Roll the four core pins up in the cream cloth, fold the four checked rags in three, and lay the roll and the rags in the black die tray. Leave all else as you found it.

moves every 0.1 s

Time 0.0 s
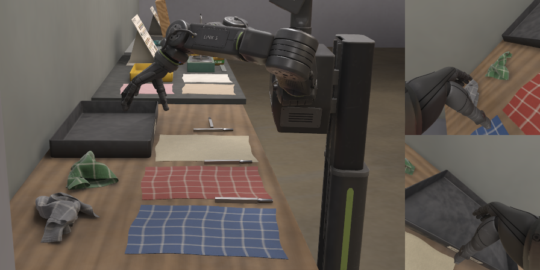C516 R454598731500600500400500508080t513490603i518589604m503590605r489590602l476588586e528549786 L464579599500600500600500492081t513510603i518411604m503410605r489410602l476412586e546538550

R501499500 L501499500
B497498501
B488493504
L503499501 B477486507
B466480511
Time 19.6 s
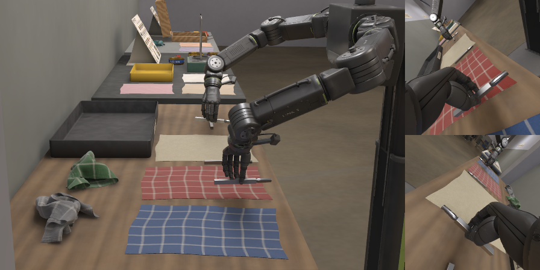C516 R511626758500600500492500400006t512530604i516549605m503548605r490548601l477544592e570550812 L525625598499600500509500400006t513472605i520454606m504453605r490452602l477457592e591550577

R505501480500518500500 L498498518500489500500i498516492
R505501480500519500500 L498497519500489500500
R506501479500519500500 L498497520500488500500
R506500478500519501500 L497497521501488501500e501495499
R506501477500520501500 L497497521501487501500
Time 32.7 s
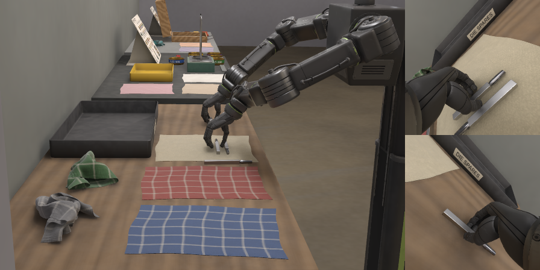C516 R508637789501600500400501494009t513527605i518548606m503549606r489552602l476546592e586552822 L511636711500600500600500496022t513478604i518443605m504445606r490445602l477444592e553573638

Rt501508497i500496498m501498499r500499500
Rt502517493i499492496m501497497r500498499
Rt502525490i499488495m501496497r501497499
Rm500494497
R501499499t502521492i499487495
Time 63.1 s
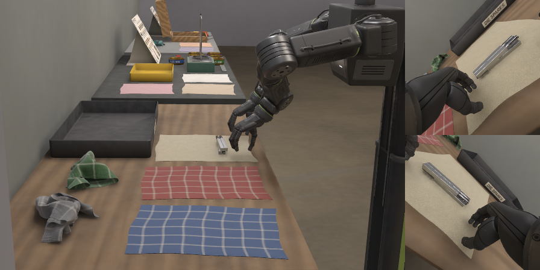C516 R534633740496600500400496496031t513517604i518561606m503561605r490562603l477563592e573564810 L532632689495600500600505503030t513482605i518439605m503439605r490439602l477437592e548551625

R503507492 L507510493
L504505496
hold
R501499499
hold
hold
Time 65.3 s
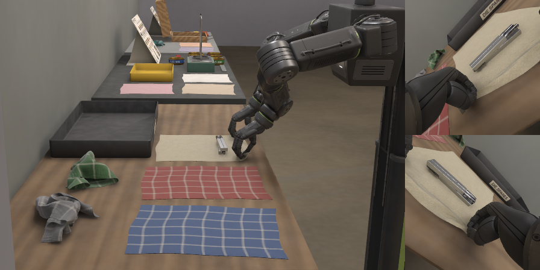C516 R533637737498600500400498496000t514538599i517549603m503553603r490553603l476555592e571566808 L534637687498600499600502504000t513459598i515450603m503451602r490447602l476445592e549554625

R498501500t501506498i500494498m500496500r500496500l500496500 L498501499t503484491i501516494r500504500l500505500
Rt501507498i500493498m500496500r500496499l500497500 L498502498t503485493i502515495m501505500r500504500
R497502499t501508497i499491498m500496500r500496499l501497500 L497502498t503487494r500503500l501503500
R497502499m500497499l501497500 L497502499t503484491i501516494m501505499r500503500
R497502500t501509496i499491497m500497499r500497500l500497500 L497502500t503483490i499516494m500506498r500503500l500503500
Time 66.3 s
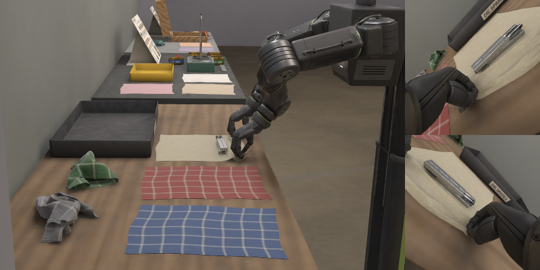C516 R531637737497600500400497496000t513538601i518546604m503547604r490545602l477546592e570566807 L531637686498600500600502504000t513459600i518453605m504454604r490455602l477454592e549553624

Ri499491497m500497499 L499502500t506470477i499524488m501510495r500502500l500502500
R500502500i499491497r500499500 Lm500511495r500502500
Rt502512495 L500502500
Rm501496499r500499500l500499500 Lt506469476i498524487r500502500l500501499
Ri500491497r500499500 Lt506468476m501511494l500501500
Rt502513494i500490496 Li498524487
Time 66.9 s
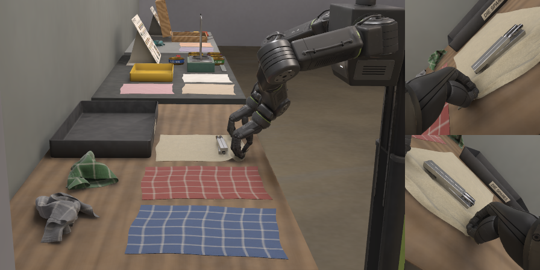C516 R531637737497600500400497496000t513538601i518545604m504546604r490543602l477545592e570566807 L531637686498600500600502504000t514459601i518454605m506455604r490458602l476456592e549553624

Rr500498500l500499500
Rm500495498
Rl500499500
hold
R500502500500500498500t502514494 L500501500500500499500
R499500500500500497500 L498499500500500497500
R497497500500500494500 L496497500500500495500
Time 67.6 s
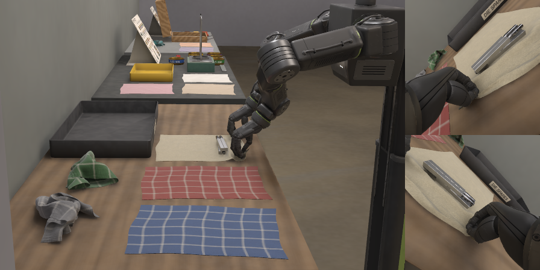C516 R531637737499600500400499496000t513539602i519545604m503546604r490541602l477543592e570565807 L531637687499600500600501504000t515458601i519454605m507454605r490459602l476457592e549553624

R495495500501501493500i498490496l500499500 L495494499501500493500l500501500
R494492500501500491500 L494492499501500492500i497525486
R494490500501500491500r500499500 L495491499501500491500
R494489499500500491500i499489496m500495498 L494490499500500491500
R494489499500500491500 L494490499500501491500r500501500
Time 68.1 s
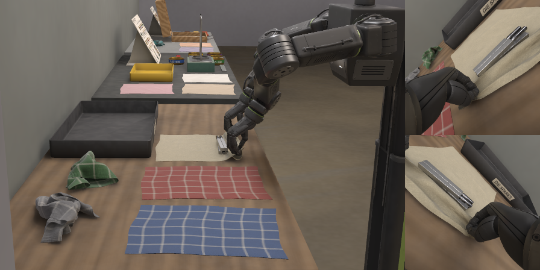C516 R528634737511599501401511497000t512540601i518545605m503546605r490541602l476542592e568562807 L529634686511599500599489504000t515457600i519454605m507454605r490459602l476458592e549549622

R494491499500500491500t503513494 L494491499500501491500
R494492499500500492500m501494498l500499500 L495492500501500492500
R496494499500500494500r500499500 L497494500501500494500e499492501
Le499495502
Rt503514493i498489495
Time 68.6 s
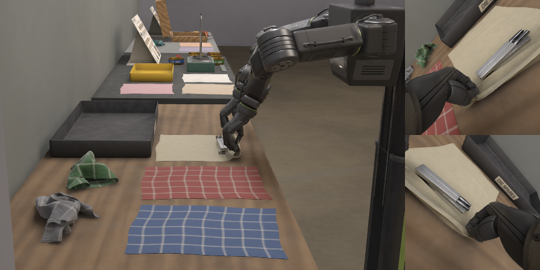C516 R526632737521598500402521497000t512540602i518544605m503545605r490540602l476542592e565559806 L527631687521598501598479503000t515456600i519453606m507454605r490460602l476458592e548545622

hold
R501499500
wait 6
Lt504472478
hold
R499497500501500499500 L499496499500500499500
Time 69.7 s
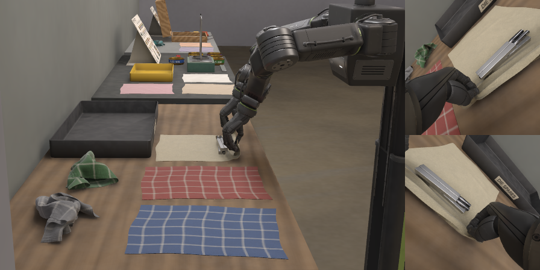C516 R526631737521598500402521497000t512540602i515545605m503545605r490540602l476542592e565559806 L527631687521598501598479503000t515455600i519453606m507454605r490460602l476458592e548544622

R497493499501500497500 L497493499500500497500
R494489499501500495500 L494490499500500495500
R492487499500500493500 L493488499500500493500
R490488499500500492500 L491488499500500491500
R489490498500500491500e489491491 L490490499501500491500
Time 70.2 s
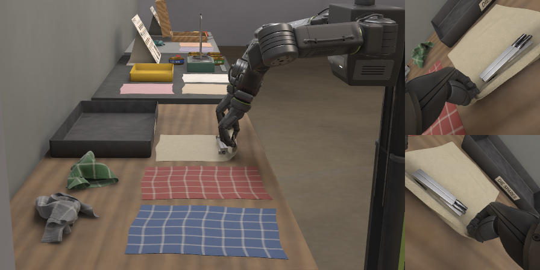C516 R523627737530595501405530497000t512540602i515545605m503545605r490540602l476542592e563557805 L524627686530595501595470503000t515455600i519453606m507454605r490460602l476458592e548541622

R488493499501500490500e487491489 L489493499501500490500
R487495499501500490500 L488496499501500490500
R487497499501500490500 L488497499500500490500e497498508
R486498499500500490500 L488498499500500490500
R487499499500500491500 L488499499500500491500
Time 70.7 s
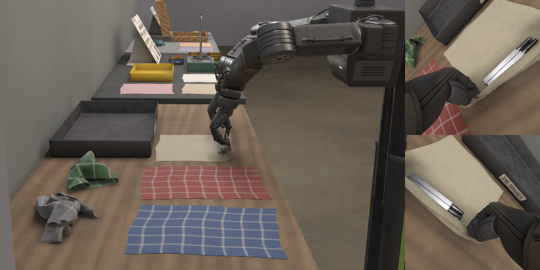C516 R518626737542591502409542497000t512540602i515545605m503545605r490540602l476541592e558554800 L520626686542591501591458503000t515455600i519453606m507454605r490460602l476458592e548540624

R488499499500500491500 L488499499501500491500
R490499498500500493500e490495487 L490500499501500492500
R491499498500500494500e490494487 L491499499501500494500
R494499499500500496500 L495499499500500496500
L498500499500500498500
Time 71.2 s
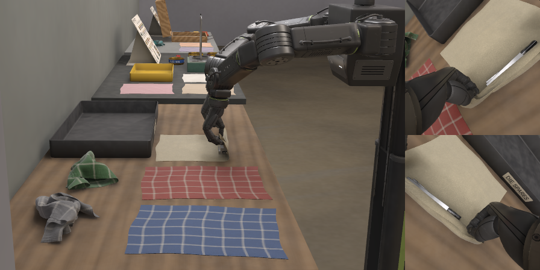C516 R514626737552585502415552497000t512540602i515545605m503545605r490540602l476541592e555553795 L515626686553585502585447503000t515455600i519453606m507454605r490460602l476458592e547542626

hold
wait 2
R501499499
R500500499501500498500 L500500499500500499500
R496501499501500495500 L496501499500500495500
R492503499501500491500e489496483 L492503499500500491500
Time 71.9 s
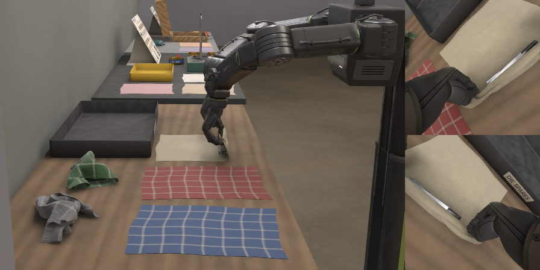C516 R513626737554584502416554497000t512540602i515545605m503545605r490540602l476541592e554553794 L515626686554584502584446503000t515455600i519453606m507454605r490460602l476458592e547543627

R489504499501500487500e484496474 L489504499500500487500
R487505499501500484500e482495468 L488506499500500484500
R487507499501499482500e482499462 L489507499501500483500
R488508499501500482500e483503459 L490508499501500482500
R489508499501500482500e484507454 L492509499501500482500
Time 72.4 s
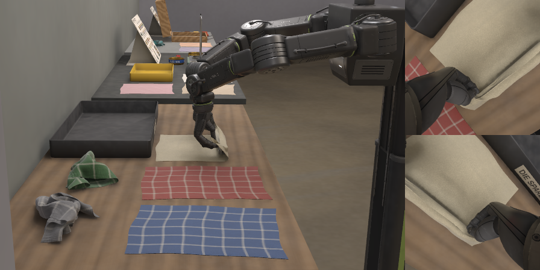C516 R509628737572569503431572498000t512540602i515545605m503545605r490540602l476541592e547552781 L510628686572570502570428503000t515455600i519453606m507454605r490460602l476458592e546550636

R492508499500500483500e487509453 L500514497500500480500e501523550
R495508499500500485500e489507451 L505516496499499481500e503516561
R496505499500500489500e491503455 L497506499500499489500e505508561
R497501499 L491495502501500498500e504504543
Le502501524
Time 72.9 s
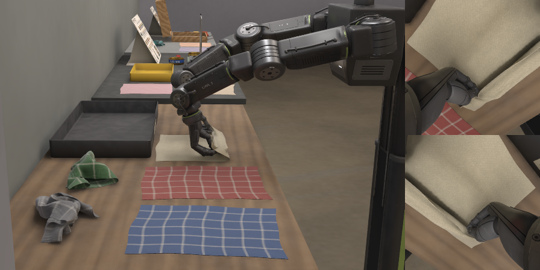C516 R506631736585553503447585498000t512540602i515545605m503545605r490540602l476541592e542553764 L509632685585552503552415503000t515454599i519452606m507455605r490460602l476458592e547556657

L498494501
hold
hold
R501500500
hold
